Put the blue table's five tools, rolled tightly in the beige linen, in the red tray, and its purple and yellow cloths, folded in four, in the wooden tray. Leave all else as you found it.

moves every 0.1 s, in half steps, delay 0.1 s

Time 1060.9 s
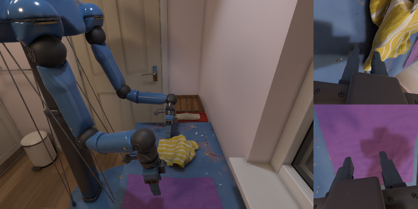C530 R494648344514599500496500400051e420616381 L509668440488580442484440421025e438613492

L501488526516506495500
L501480520526512491517
L497470518530516491500
L497458516530516493525
L497450514530516493500
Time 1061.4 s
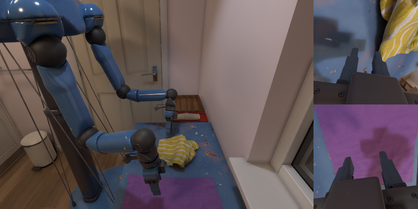C530 R494648344514599500496500400051e420616381 L509662447489591460473458413043e439612490

L495450512528516493500
L496468508518510495500
hold
hold
hold
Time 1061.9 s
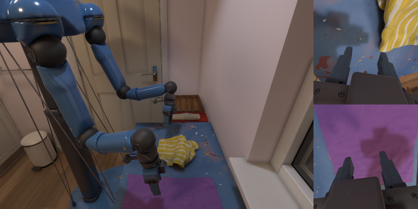C530 R494648344514599500496500400051e420616381 L508654449490597476463474411050e440612488

L490500466506496498497
L481500435512490495495
L479498427514488495500
L479498429514490495500
L479500433514490495500
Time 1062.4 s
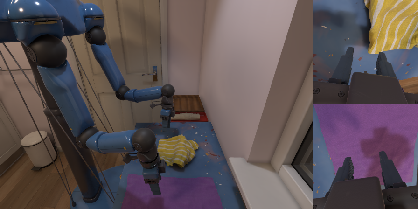C530 R494648344514599500496500400051e420616381 L505653436495599484469483406045e439611481

L481500437512488497495
L483500439512488495500
L481500443514490495500
L481502445510492498500
L483506445508494500500
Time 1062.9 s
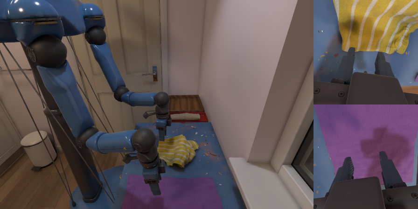C530 R494648344514599500496500400051e420616381 L499654417500600498479498402040e440608471

L486512447508496498500
L486520449506496498500
L486526453506496500500
L486526455506496500497
L486530457508496498500
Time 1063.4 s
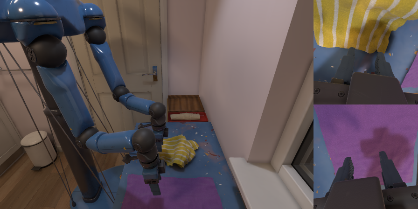C530 R494648344514599500496500400051e420616381 L495659404500600505483505402040e442602460

L488530460508496498500
L493518476
hold
hold
hold
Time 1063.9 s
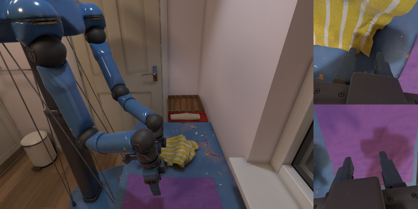C530 R494648344514599500496500400051e420616381 L493664397501600509485509401037e443599455

hold
hold
hold
L502512500498496500500
L502524500498494500500
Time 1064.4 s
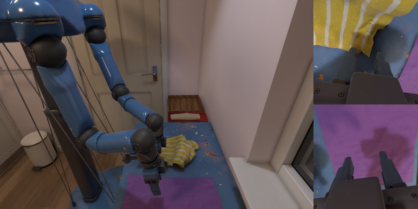C530 R494648344514599500496500400051e420616381 L494664398501600508486509401037e443599455

L502524500498494500500
L502520498498494500500
L500516500498496500500
L500514500
L500512500
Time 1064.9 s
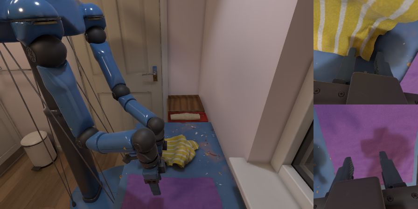C530 R494648344514599500496500400051e420616381 L494671398501600507491507401037e444599455

L500510500498500500500
L498510500
L498508502
L500504500
L500504500498500500500
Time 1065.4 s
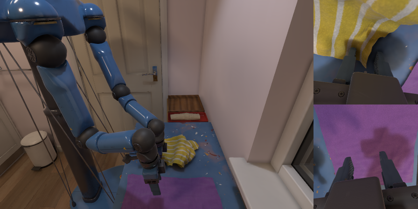C530 R494647344514599500496500400051e420616381 L494673397501600506491506401037e444598455

hold
L500504500500500500495
L500504502502500500500
L500504502502500500494
L500504504
L500504506
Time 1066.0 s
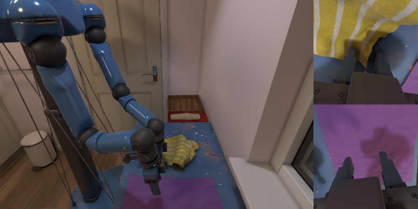C530 R494648344514599500496500400051e420616381 L494673397500600505491505401031e444599455

L500504510504500500494
L501504512
L501504512504500500494
L501504512
L501504512504500500494
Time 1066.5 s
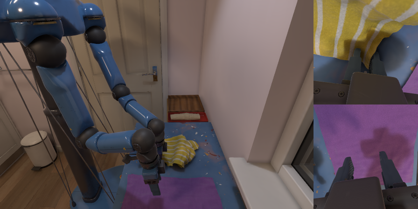C530 R494648344514599500496500400051e420616381 L494673398500600506491506401020e444599456

L501504512
L500504510504500500495
L500504510
L500504510504500500497
L500504510506500500500
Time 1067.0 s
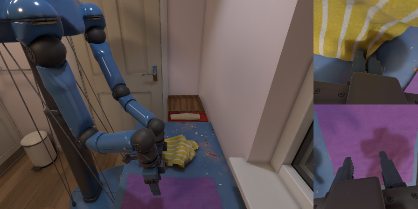C530 R494648344514599500496500400051e420616381 L494673400501600508491508401004e444599456

L500504508504500500497
L500504508504500500500
hold
hold
hold
